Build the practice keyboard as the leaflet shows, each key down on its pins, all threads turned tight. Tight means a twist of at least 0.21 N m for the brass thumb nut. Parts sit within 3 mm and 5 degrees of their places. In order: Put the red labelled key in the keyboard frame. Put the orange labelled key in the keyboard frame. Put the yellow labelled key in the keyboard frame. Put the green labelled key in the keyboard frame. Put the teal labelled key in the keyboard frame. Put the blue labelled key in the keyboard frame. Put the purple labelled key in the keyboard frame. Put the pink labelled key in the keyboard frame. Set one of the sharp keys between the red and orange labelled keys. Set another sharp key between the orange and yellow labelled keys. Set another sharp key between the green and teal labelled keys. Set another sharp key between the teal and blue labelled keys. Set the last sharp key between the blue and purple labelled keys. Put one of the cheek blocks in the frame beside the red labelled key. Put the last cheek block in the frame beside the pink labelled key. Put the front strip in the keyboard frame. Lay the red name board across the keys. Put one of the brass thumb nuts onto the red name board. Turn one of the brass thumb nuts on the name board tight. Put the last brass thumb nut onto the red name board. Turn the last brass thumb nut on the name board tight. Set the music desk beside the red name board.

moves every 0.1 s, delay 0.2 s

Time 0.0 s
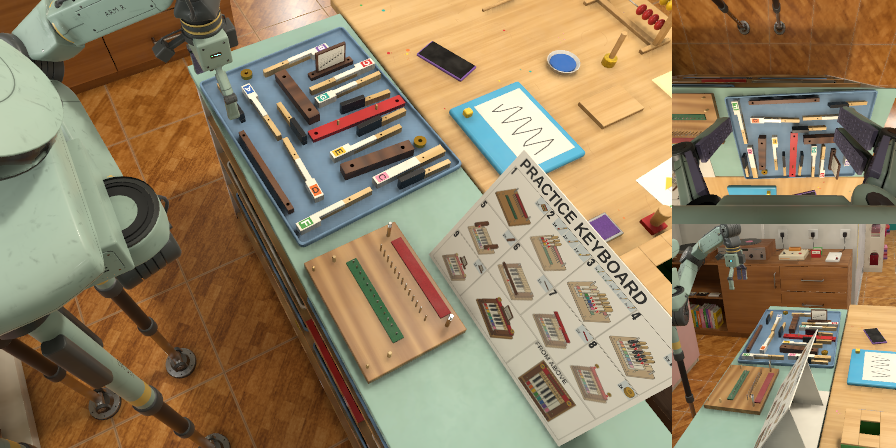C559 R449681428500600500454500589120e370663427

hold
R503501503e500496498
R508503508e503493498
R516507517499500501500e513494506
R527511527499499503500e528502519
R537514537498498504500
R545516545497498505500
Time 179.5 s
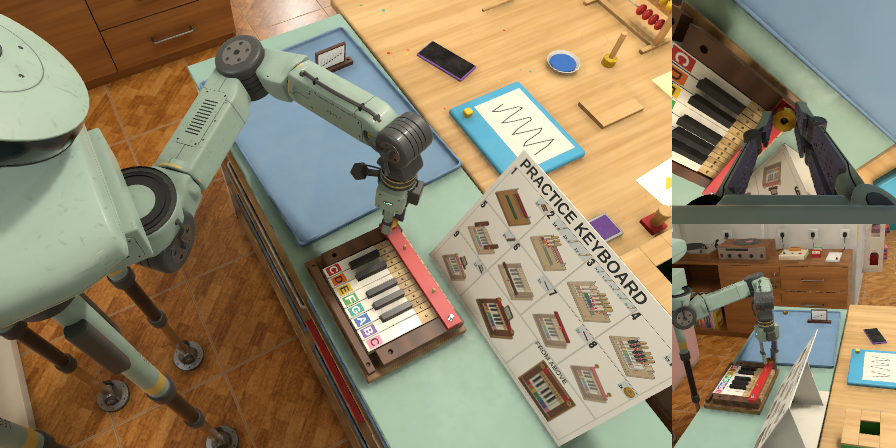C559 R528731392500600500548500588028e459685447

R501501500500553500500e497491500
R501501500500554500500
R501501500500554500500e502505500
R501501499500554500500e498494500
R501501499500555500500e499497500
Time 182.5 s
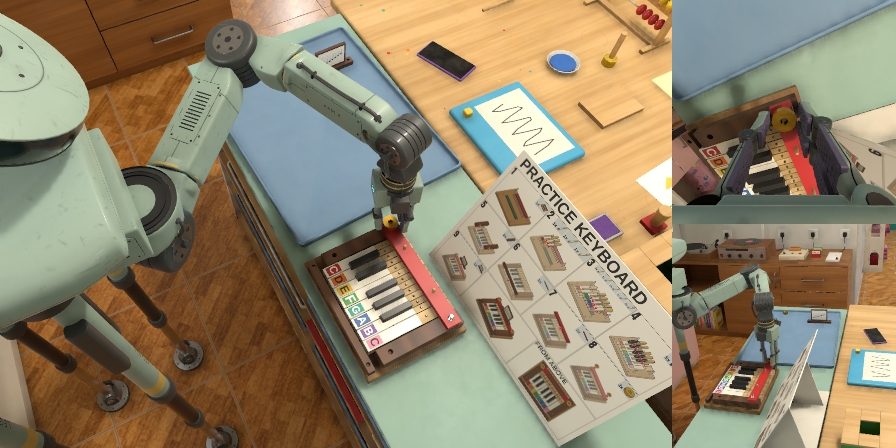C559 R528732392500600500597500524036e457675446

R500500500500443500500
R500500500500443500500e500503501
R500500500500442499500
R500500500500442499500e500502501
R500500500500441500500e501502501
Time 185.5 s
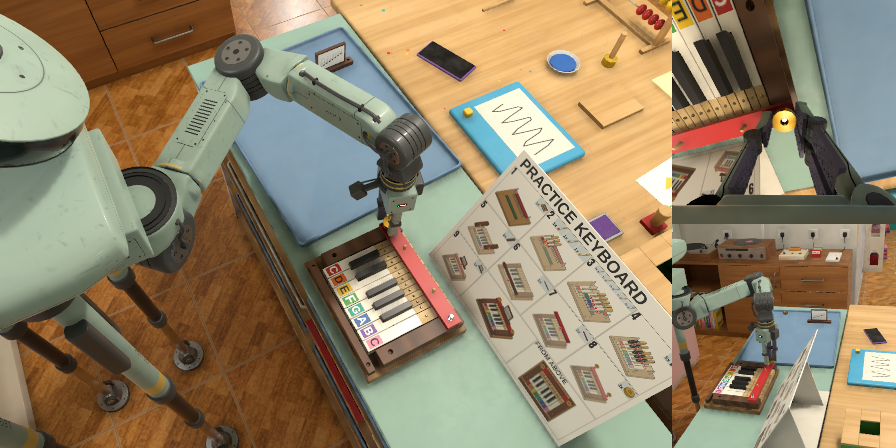C559 R528732392500600500492500600028e459685447

R500500500500553500500e500496499
R501500500500552500500
R501500500500553500500e501502500
R501500500500554500500e500495499
R501500500500554500500e501498499
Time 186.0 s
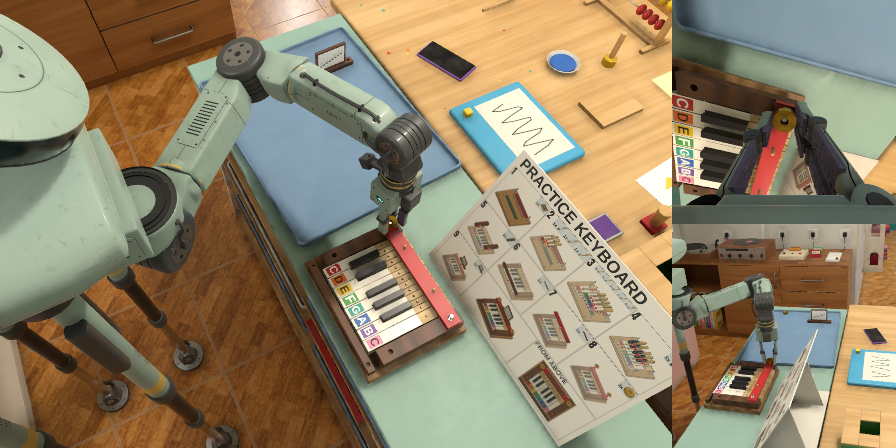C559 R528732392500600500579500561028e459686448

R501500500500553500500
R501500499500553500500e501498499
R501500499500552500500e499492499
R501500499500553500500
R500500499500554500500e502506500
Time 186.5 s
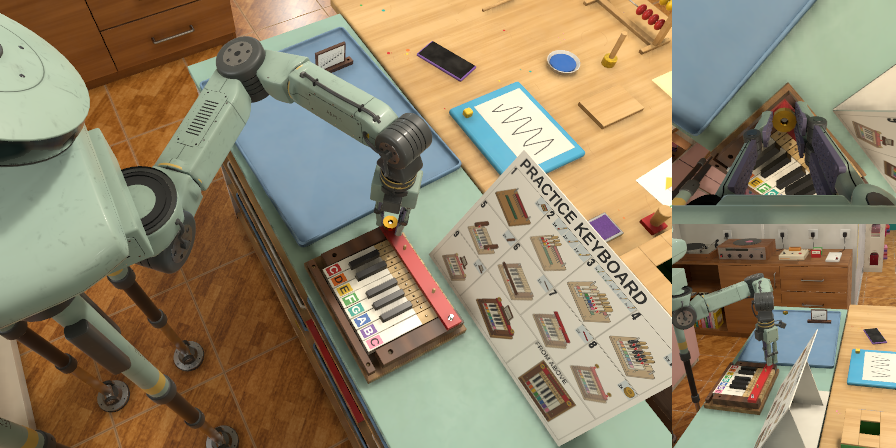C559 R528732392500600500594500467028e459686448

R500500499500554500500e499493499
R500500499500553500500e500495499
R500500499500554500500
R500500499500554501500e504510500
R500500499500549501500
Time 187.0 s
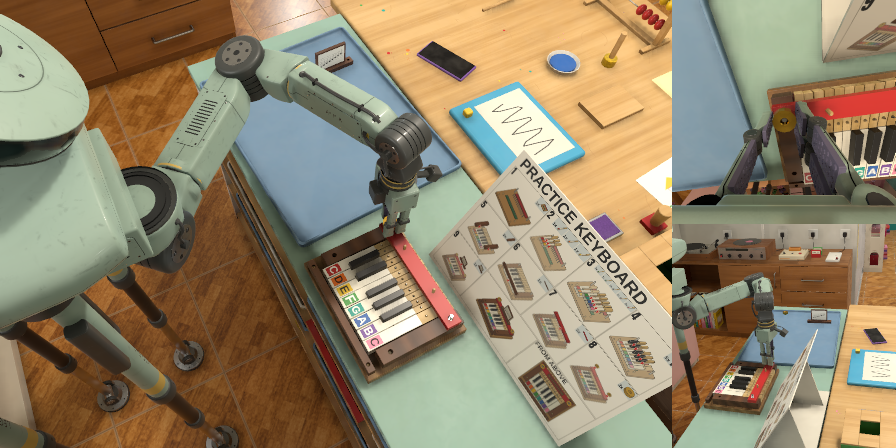C559 R528732392500600500522500402028e459685448

R500500499500531500500
R500500499500511500500
hold
hold
R500500499500488500510
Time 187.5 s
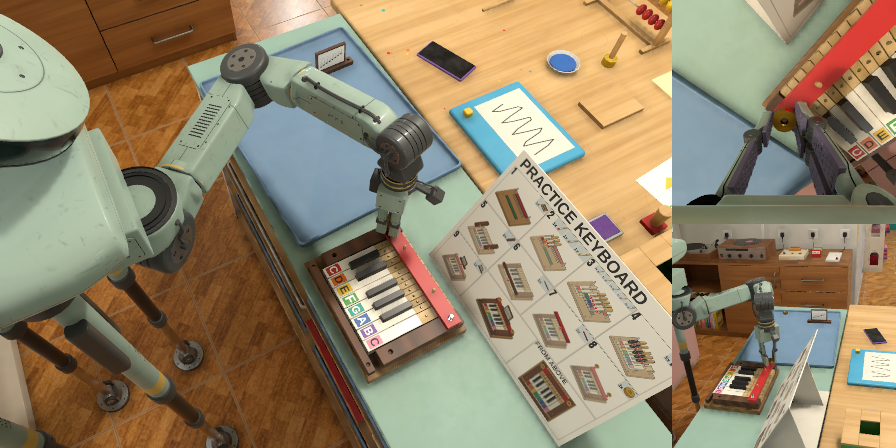C559 R529732392500600500465500406028e460690448

R500500499500474500508e498493500
R500500500500460500500
R500500500500449500500e496487500
R500500500500443500500
R500500500500443500500e496486499
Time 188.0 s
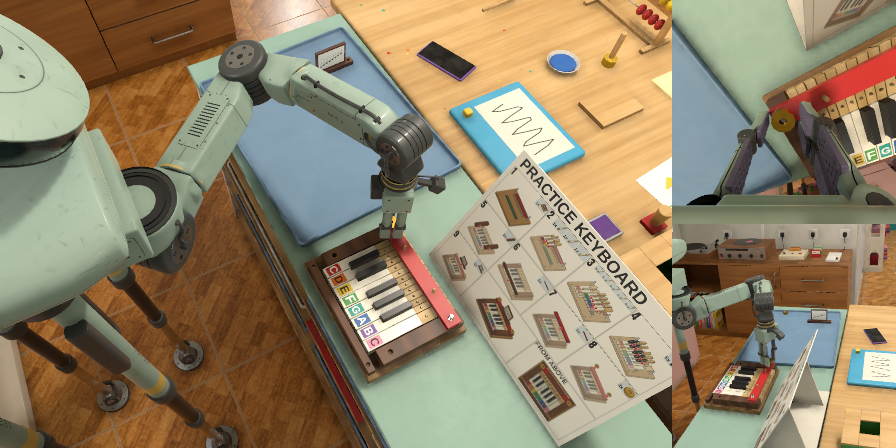C559 R529732391500600500510500401038e460688447

R499500501500442500500
R500500501500442500500e495483498
R500500500500442500500
R500500500500443500500e496483497
R500500500500442500500
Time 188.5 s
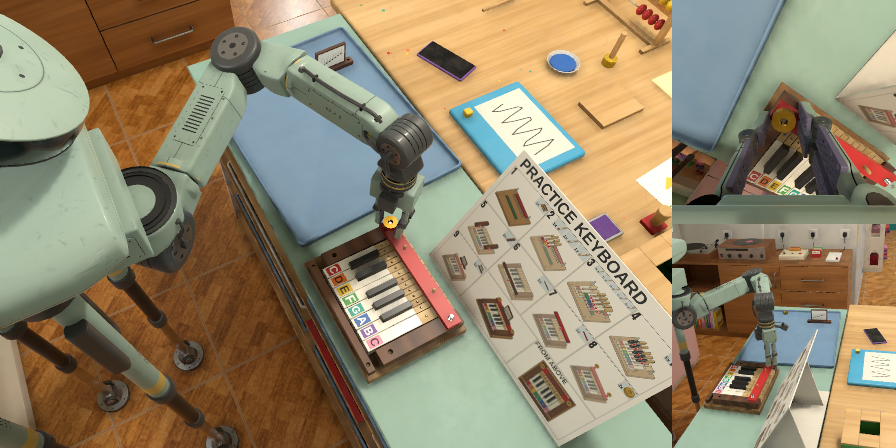C559 R529732392500600500592501462036e458680447

R500499500500442500500e496481495
R500500500500441500500e497488497
R500500500500443499500e499499500
R500500500500442499500
R500500500500441500500e501502500
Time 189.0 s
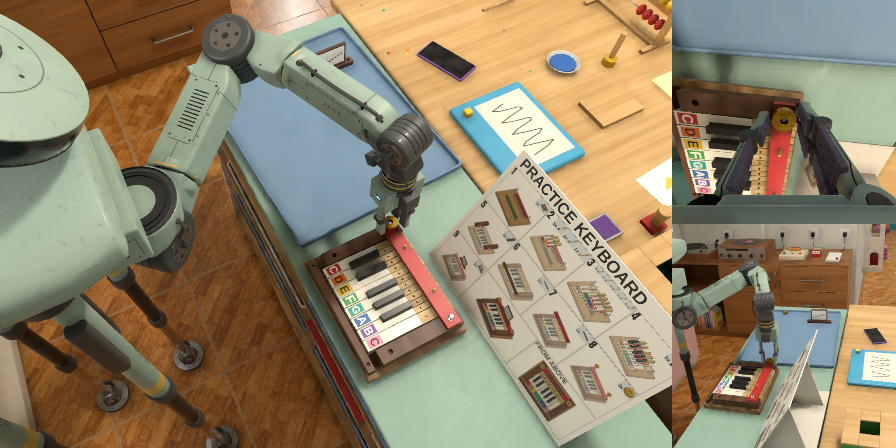C559 R529732392500600500577500564036e456671445

R500500500500443500500
R500500500500443500500e500500500
R500499500500443500500e501501500
R500500499500442500500
R500501500500441500500e500502501
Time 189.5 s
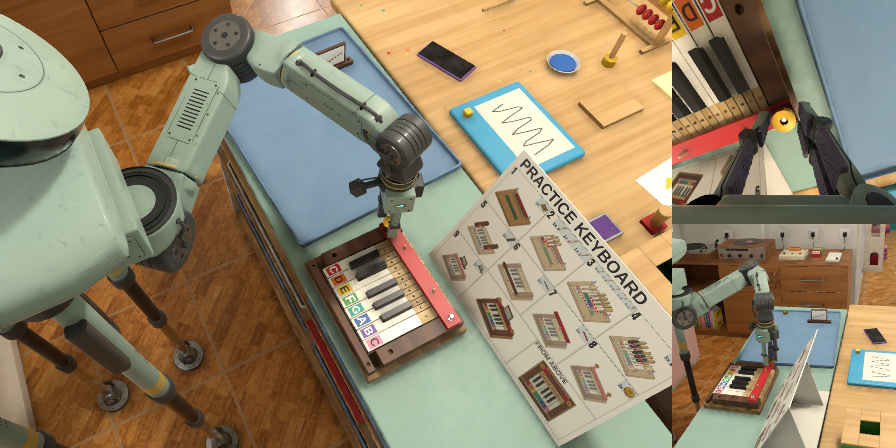C559 R528732392500600500479500598036e456671445

R500500500500441500500
R500500500500441500500e500505502
R500500500500443500500
R500500500500443499500
R500499500500446500500e499497499
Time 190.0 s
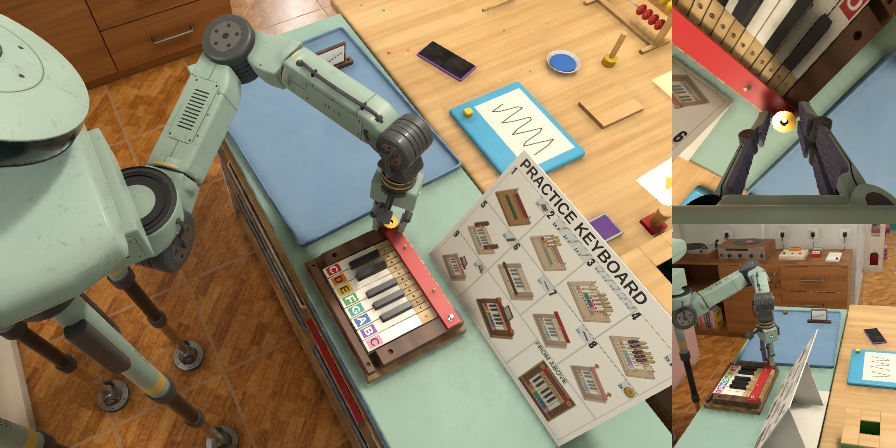C559 R528732391500600500404499527036e456672445

R500500500500467500500e501506502
R500501501500488500500
R500500500
hold
R500500500500502500464
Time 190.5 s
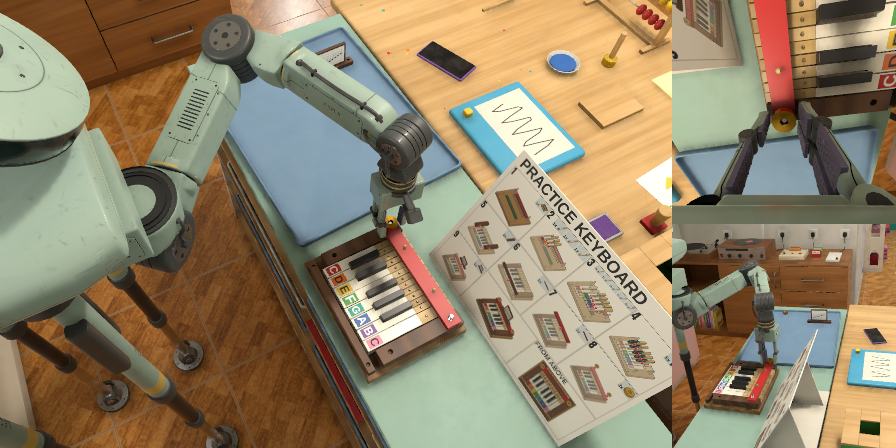C559 R528732392500600500406500465036e456671445

R500500500500512500500
R500500500500524500500
R500500500500538500500
R500500500500548500500e504515503
R500500500500552500500
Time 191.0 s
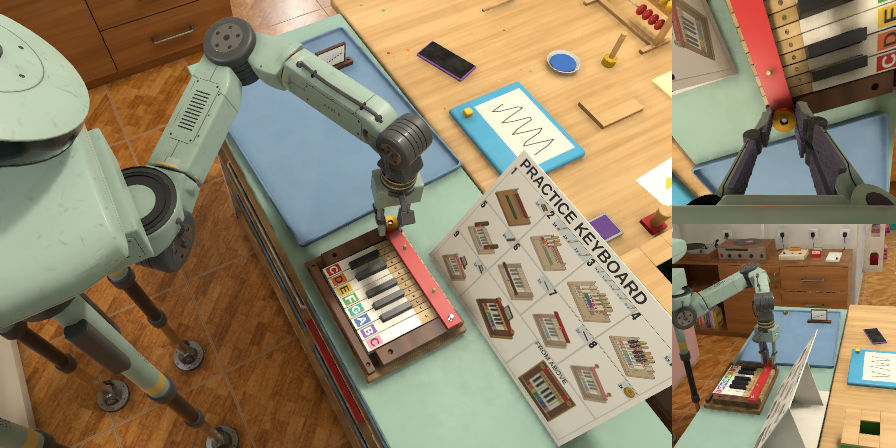C559 R529732392500600500401500489029e456673446

R500500500500553500500e504514502
R500500500500553500500
R500500500500553500500e504513501
R500500500500553500500
R500500500500554500500e503512501
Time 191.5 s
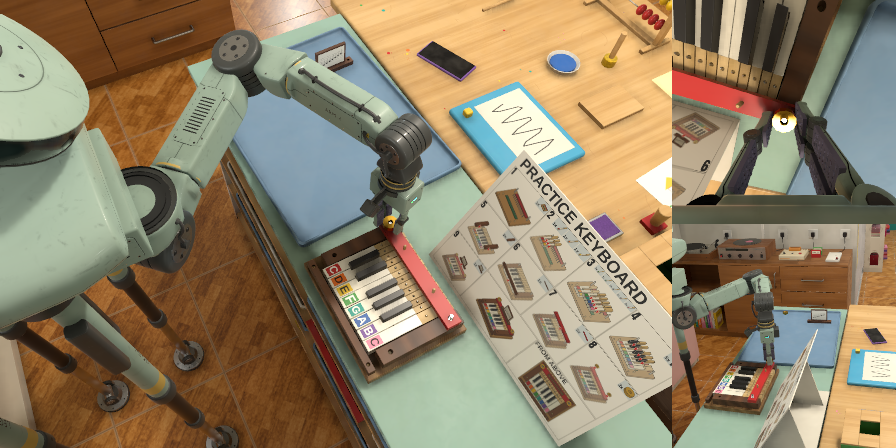C559 R528732392500600500436500577028e458682447

R500500500500552500500e502506500
R500500500500554500500e499494499
R500500500500553500500
R500500500500553500500e502505500
R501500500500552500500e501498499
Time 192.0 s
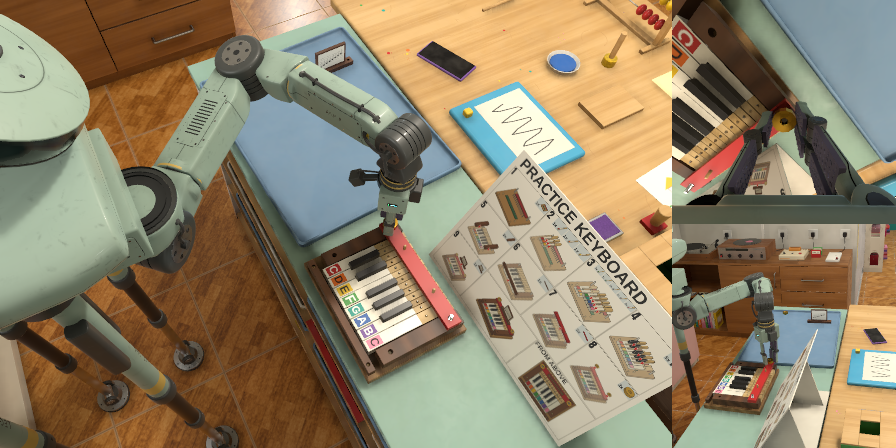C559 R528732392500600500531500595028e459685448

R501500500500553500500e499492499
R501500500500553500500
R500500500500552500500e503508500
R500500499500553500500e500496499
R500500499500554500500e498494500
